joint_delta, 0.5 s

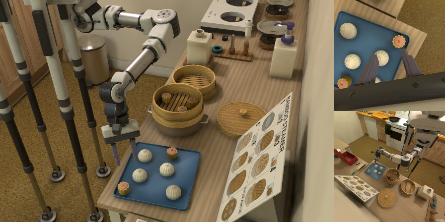R joints 24 97 100 102 106 65 -59, 406 -573 116, 12 -39 -91, -95 -30 0, 46. Torso joints 669. Base. Camera 537 -1369 972, 0 77 -64, 100 -3 -3

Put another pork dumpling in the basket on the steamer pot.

R562457527419525463542500 B500500500
